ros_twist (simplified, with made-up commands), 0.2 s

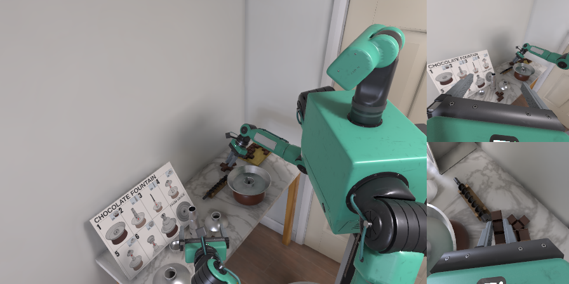R 347 -652 77, 53 18 -83, 31 -95 -1, 24. L 482 24 389, 10 -95 -29, -99 -7 -11, 110. Base. Camera 434 638 1163, -1 -81 -59, -100 5 -5

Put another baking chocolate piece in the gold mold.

right_twist: {linear: {x: -0.169, y: -0.095, z: 0.002}, angular: {x: -0.01, y: -0.01, z: -1.22}}
right_gripper: {position: 0.020}
left_twist: {linear: {x: 0.000, y: 0.000, z: 0.000}, angular: {x: 0.00, y: 0.00, z: 0.00}}
left_gripper: {position: 0.110}
cmd_vel: {linear: {x: 0.000, y: 0.000}, angular: {z: 0.00}}
